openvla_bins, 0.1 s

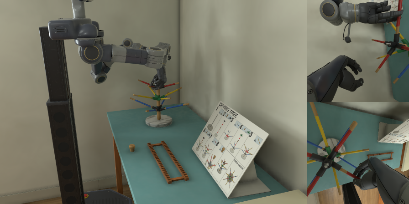R -3 -96 1661, -68 64 36, 60 77 -23, 5, tips 15 37 125, 24 57 125, 6 57 126, -10 43 56, -22 42 51. L 27 -265 1840, 56 56 61, -75 4 66, 18, tips 15 -30 124, 24 -64 126, 6 -64 125, -10 -40 66, -21 -39 60. Base. Camera 718, -3 -95 -32

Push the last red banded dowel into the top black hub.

128 128 129 127 129 129 0 128 128 128 128 128 128 128 128 128 128 128 128 128 128 128 128 128 128 128 128 128 50 128 128 128 128 128 128 128 128 128 128 128 128 128 128 128 128 128 128
